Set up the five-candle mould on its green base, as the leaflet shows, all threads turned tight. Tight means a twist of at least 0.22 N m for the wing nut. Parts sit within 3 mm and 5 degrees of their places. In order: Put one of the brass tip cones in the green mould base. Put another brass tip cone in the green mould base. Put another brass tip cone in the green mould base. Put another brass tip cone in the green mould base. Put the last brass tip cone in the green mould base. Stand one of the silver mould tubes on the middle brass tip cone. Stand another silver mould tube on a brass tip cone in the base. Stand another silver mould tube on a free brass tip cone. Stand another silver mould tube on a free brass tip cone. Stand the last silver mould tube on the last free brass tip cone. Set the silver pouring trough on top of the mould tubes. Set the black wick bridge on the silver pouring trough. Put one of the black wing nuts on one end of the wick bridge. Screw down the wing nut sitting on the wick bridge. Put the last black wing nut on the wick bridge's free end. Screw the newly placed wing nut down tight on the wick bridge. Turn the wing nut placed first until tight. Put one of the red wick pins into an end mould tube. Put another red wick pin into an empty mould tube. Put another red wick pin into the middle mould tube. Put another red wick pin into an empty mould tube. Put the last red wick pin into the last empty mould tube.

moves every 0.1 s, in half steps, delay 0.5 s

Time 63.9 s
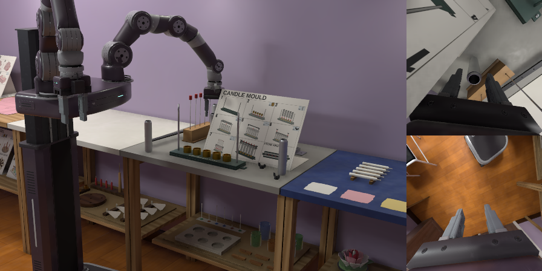C515 R406583601500600500576500565047e385477644 L513629814500600500400500508054e468525789

L498498501500500500460
L497498500500500500460
L497498500500500500460
L497498500500500500490
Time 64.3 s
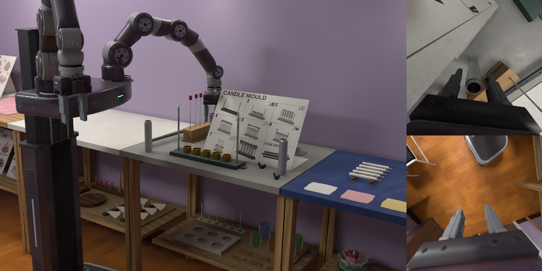C515 R406583601500600500576500565047e385477644 L513633814500600500400500508054e469528790

L497498500500500500490
L497498500500500500490
hold
hold
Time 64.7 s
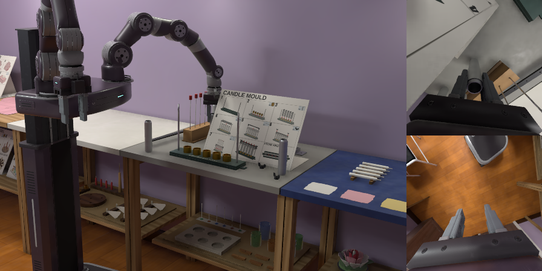C515 R406583601500600500576500565047e385477644 L513633815500600500400500508032e469528790

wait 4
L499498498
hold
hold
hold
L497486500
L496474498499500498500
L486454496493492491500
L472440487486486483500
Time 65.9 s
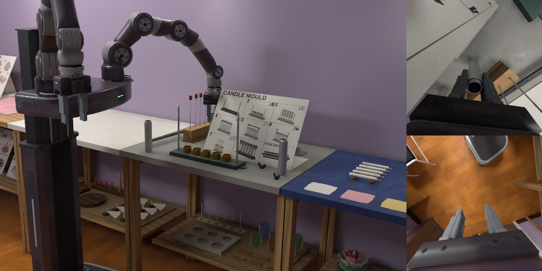C515 R406583601500600500576500565047e385477644 L513633814500600500400500508032e469528790

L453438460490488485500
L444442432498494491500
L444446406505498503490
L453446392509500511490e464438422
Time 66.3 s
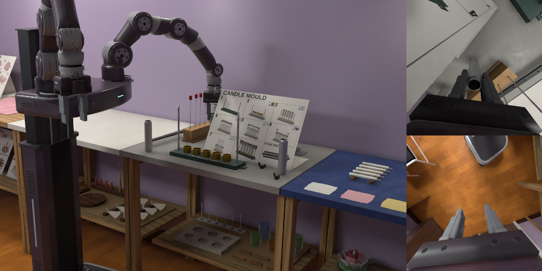C515 R406583601500600500576500565047e385477644 L512630814501600499400501507032e468526790

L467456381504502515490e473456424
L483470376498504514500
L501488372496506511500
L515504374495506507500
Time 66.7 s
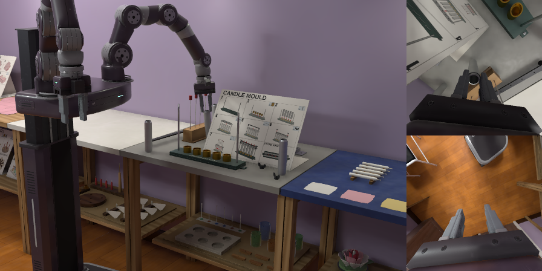C515 R405583601500600500576500565047e385477644 L503618805511599496401511500026e458512785

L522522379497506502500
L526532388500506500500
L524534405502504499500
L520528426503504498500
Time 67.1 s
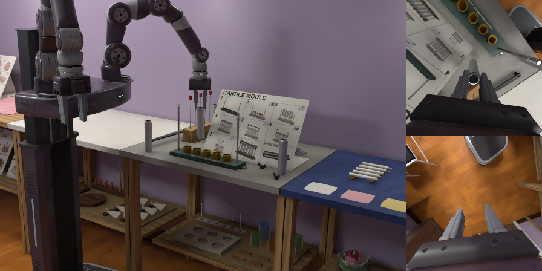C515 R405583601500600500576500565047e385477645 L497611780501600499400501502026e452502770

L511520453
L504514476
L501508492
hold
